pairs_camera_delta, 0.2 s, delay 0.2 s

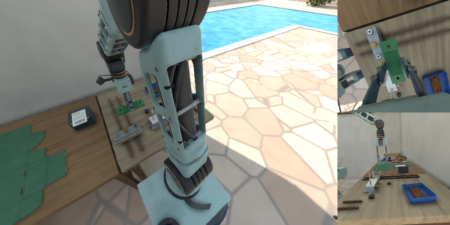R -213 -43 617, -1 64 77, -53 -66 54, 49. Camera 625, 0 -64 -77

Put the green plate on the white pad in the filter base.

position x=+116 y=-9 z=+14 rotation rx=-0.1 ry=+0.3 rz=-0.3 grip=-6
